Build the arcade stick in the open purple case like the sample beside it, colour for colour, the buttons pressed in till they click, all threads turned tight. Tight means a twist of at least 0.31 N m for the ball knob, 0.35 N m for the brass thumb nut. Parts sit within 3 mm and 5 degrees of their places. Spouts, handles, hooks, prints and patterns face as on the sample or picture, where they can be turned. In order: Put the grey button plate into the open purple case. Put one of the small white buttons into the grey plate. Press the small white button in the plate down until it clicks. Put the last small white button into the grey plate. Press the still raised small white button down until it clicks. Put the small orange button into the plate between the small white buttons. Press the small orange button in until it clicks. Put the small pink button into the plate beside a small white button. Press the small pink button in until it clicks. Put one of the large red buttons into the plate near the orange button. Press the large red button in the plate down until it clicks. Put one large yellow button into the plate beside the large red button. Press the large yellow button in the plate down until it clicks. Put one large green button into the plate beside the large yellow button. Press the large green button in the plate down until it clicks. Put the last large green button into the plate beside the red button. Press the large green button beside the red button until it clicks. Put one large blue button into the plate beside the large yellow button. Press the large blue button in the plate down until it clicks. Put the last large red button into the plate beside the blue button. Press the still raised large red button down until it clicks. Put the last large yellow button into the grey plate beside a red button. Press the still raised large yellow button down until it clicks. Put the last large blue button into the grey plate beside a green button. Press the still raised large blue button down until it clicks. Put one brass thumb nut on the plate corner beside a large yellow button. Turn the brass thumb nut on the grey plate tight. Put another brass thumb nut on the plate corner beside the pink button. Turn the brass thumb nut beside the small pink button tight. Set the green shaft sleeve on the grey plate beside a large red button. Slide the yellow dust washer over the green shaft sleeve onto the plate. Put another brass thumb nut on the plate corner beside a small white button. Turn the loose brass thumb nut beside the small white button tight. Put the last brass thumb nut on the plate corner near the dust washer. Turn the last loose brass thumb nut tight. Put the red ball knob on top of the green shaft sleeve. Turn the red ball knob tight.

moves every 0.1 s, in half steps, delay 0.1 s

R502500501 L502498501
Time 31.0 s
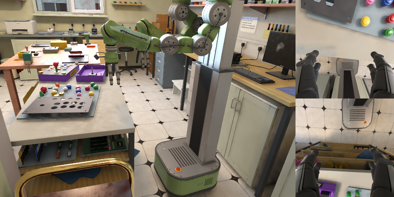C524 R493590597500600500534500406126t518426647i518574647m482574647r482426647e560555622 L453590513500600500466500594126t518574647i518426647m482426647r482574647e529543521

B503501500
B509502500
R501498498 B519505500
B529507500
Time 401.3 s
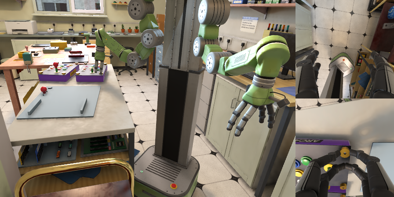C524 R416606592486599499504500400017t517484645i518518646m482505641r482496640e485573556 L590590397500600500407500463126t518574647i518426647m482426647r482574647e580553469

R506498518500618500500
R511498515500618500500
R512498514500616500500e495496502 Le500502500
R515498511500618500500
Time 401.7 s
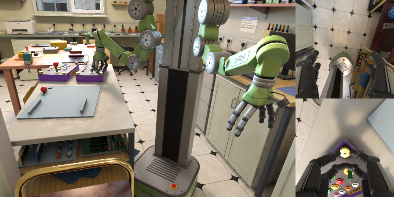C524 R417606596490599510429499430017t518484645i518518646m482505641r482496640e484577556 L590590397500600500407500463126t518574647i518426647m482426647r482574647e580553469

R516498509500618500500
R515498504500618500500
R516498503498616499500
R515498500498616499500
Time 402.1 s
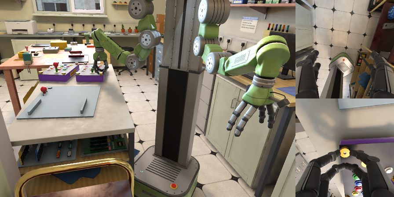C524 R420606597500599514400499505017t518484645i518517646m482505641r482496640e483576557 L590590397500600500407500463126t518574647i518426647m482426647r482574647e580553469

R515498496498618499500
R511498494500604500500t500523489i500466482m500476485r500524485
R508498497500578500500t500501500i500499500m500499500r500501500
R505498498500550500500t500499500i500501500m500501500r500499500
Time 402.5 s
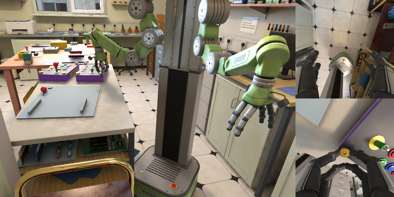C524 R423606595510599509434500575018t518484646i518517646m482505641r482496641e482569557 L590590397500600500407500463126t518574647i518426647m482426647r482574647e580553469

R504500500498530499500t500499500i500502500
R502500501498516499500t500500499i500502500m500501499r500499499
R502500501t500499499i500502500m500501500r500499500
Rt500495499i500506500m500511502r500488502
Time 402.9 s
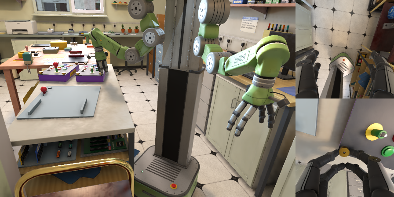C524 R424606595512599506455500589024t518480646i518520646m482508642r482494641e481567557 L590590397500600500407500463126t518574647i518426647m482426647r482574647e580553469

R502500501500500500500t500493500i500505500m500513504r500486504
Rt500495501m500513504r500485504
Rt500499501m500509503r500490503
R498500504500486500500
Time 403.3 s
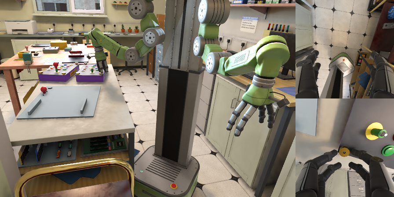C524 R424606594512599506456500590035t518474646i518525646m482521646r482480645e482567557 L590590397500600500407500463126t518574647i518426647m482426647r482574647e580553469

R498500506500462500500r500497501
R496500509500432500500m500502500
R491500511500404500500
R486500512500386500500
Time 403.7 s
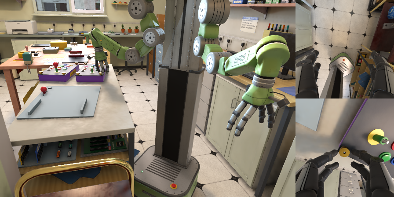C524 R423606595511599509435500576034t518475647i518525646m482524646r482476646e482567557 L590590397500600500407500463126t518574647i518426647m482426647r482574647e580553469

R485498509500380500500r500499500
R485498504500380500500
R487500501500382500500
R486500498500382500500
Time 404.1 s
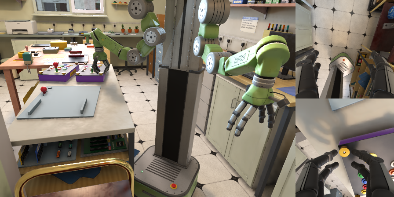C524 R420606597501599514400500503034t518475647i518525646m482525646r482475646e485568556 L590590397500600500407500463126t518574647i518426647m482426647r482574647e580553469

R487500494500382500500
R488498493500380500500
R491500490500380500500
R492500488500380500500
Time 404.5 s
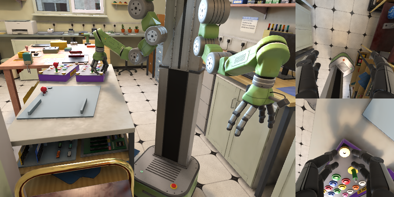C524 R416606595489599509440500420034t518475647i518525646m482525646r482475646e488566554 L590590397500600500407500463126t518574647i518426647m482426647r482574647e580553469

R497500486500380500500
R499500487500382500500
R504500486500380500500
R506500487500380500500
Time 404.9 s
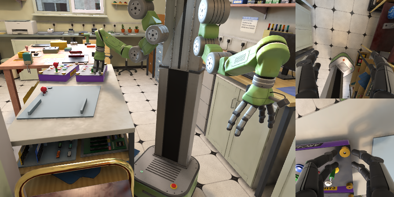C524 R416606592486599499509500400034t518475647i518525646m482525646r482475646e488563554 L590590397500600500407500463126t518574647i518426647m482426647r482574647e580553469

R509500489498380499500
R513500490500380500500
R514498493500380500500e489480506
R512500497500398500500e489492506
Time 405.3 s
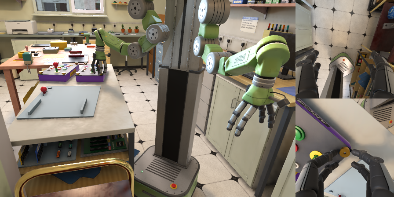C524 R417606589492599489581500441034t518475647i518525646m482525646r482475646e486558556 L590590397500600500407500463126t518574647i518426647m482426647r482574647e580553469

R509500499500426500500e491496507
R506500501500454500500t500506500i500494500m500494500r500506500e495498502
R504498502500474500500t500512500i500489500m500489500r500511500
R504500502500488500500i500489500m500489500r500511500
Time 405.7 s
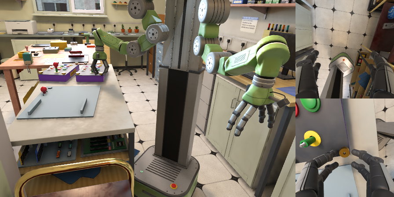C524 R420606588499599486600500494033t518476647i518524646m482524646r482476646e484556557 L590590397500600500407500463126t518574647i518426647m482426647r482574647e580553469

R502500501t500512496i500482494m500482494r500518494
Rt500528484i500460476m500464477r500537477
Rt500540471i500447456m500453459r500547459
Rt500537474i500451461m500464470r500536470
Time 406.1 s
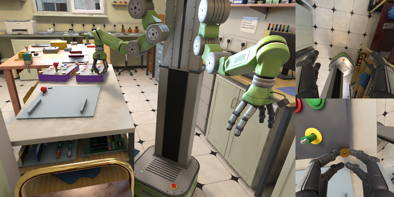C524 R420606588500599487600500499020t519482647i518518646m482506642r482494642e484556557 L590590397500600500407500463126t518574647i518426647m482426647r482574647e580553469

Rt500540473i500447458m500462469r500538469
Rt500542471i500445453m500459465r500541465
Rt500542470i500444451m500459463r500541463
R501498503500510500500
R494498504500550500500
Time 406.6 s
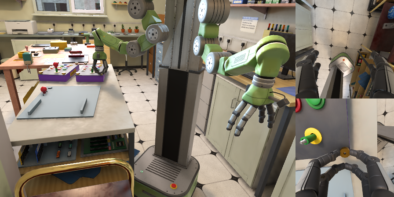C524 R420607588500599486600500499018t519484645i518518646m482504641r482495641e484556557 L590590397500600500407500463126t518574647i518426647m482426647r482574647e580553469

R491496507499590502500
R488496508499610502500
R488498512500614500500
R492496514500616500500
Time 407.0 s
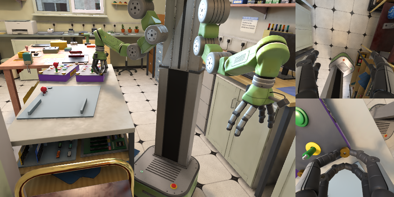C524 R418607589493599488586500450018t519484645i518518646m482504641r482495641e485561556 L590590397500600500407500463126t518574647i518426647m482426647r482574647e580553469

R493496517500616500500
R497496518500616500500
R499496517501614498500
R503496519501614498500
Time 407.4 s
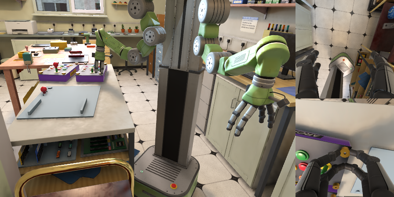C524 R416607592486599496522499402018t519484645i518518646m482504641r482495641e486568555 L590590397500600500407500463126t518574647i518426647m482426647r482574647e580553469

R506496518500614500500
R508496517502614501500
R511496515500616500500
R513496514500616500500
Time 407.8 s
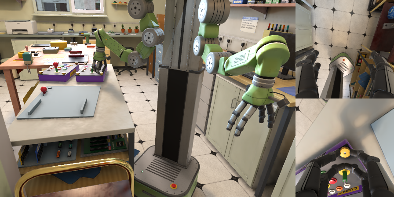C524 R416607595488599507445500416018t519484645i518518646m482504641r482495641e486572555 L590590397500600500407500463126t518574647i518426647m482426647r482574647e580553469

R515496511501610498500
R512496507501590498500
R510496507498568499500
R507496505498536499500
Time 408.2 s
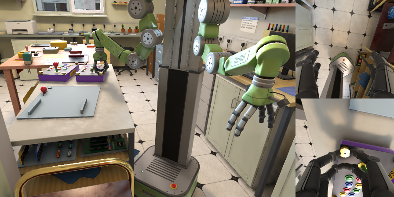C524 R419607597496599514403500476017t518484645i518518646m482504641r482495641e485574556 L590590397500600500407500463126t518574647i518426647m482426647r482574647e580553469

R503496503500514500500
hold
hold
R506496502498526499500
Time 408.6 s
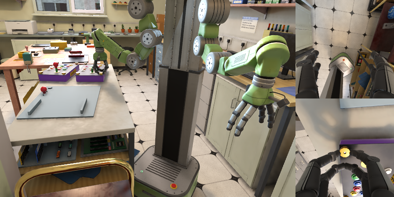C524 R420607597498599514400499492018t518484645i518518646m482504641r482495641e484574556 L590590397500600500407500463126t518574647i518426647m482426647r482574647e580553469

R508496501498552499500
R511496500498564499500
R509494499500562500500
R506496501500542500500
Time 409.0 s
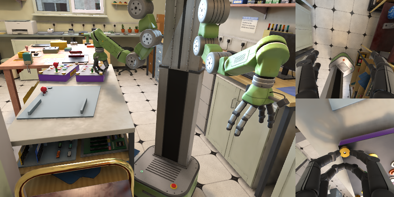C524 R421607597502599514402500519018t517484645i518518646m482504641r482495641e483574556 L590590397500600500407500463126t518574647i518426647m482426647r482574647e580553469

hold
hold
hold
R504496500498518499500
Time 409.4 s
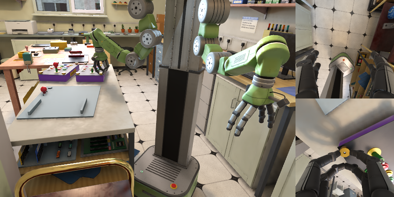C524 R422606597504599514406499535018t517484645i518518646m482504641r482495641e483574557 L590590397500600500407500463126t518574647i518426647m482426647r482574647e580553469

R504496500498528499500
R504496500500524500500
hold
hold
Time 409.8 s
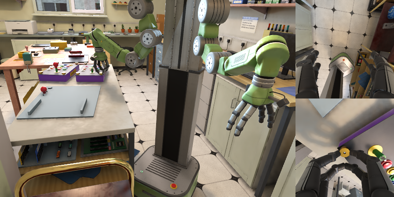C524 R422606596506599513411500545018t517484645i518518646m482504641r482495641e482573557 L590590397500600500407500463126t518574647i518426647m482426647r482574647e580553469

Rt502534480i500452467m500466474r500534474
R502494501t501513495i500481492m500487493r500514493
Rt500499500i500500501m500500501r500500501
Ri500501500m500501500r500499500
Rt500499499i500501499m500501499r500499499
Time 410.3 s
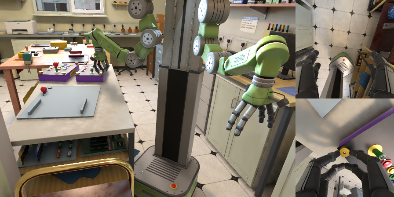C524 R422606596506599513411500547020t516482646i518519646m482506642r482495642e482572557 L590590397500600500407500463126t518574647i518426647m482426647r482574647e580553469

Rt500499499i500501499m500501499r500499499
Rt501495500i500504500m500507501r500493501
Rt502492500i500506500m500514503r500486503
Rt502494501i500506500m500515504r500485504
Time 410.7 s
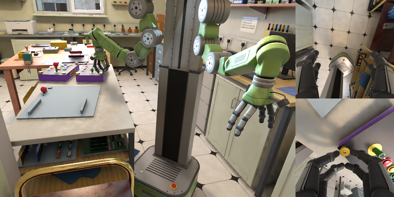C524 R422606596506599513412499548026t516479645i518522646m482508642r482492642e482572557 L590590397500600500407500463126t518574647i518426647m482426647r482574647e580553469

Rt501498500i500503500m500512503r500488503
Rt500500501m500507502r500493502
Rm500504501r500496501e503492499
Rm500503501
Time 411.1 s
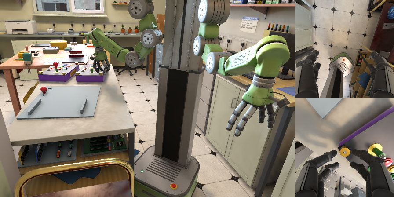C524 R422606596507599513412500548037t518474646i518527646m482523645r482477646e482572557 L590590397500600500407500463126t518574647i518426647m482426647r482574647e580553469

R501498503
hold
hold
hold
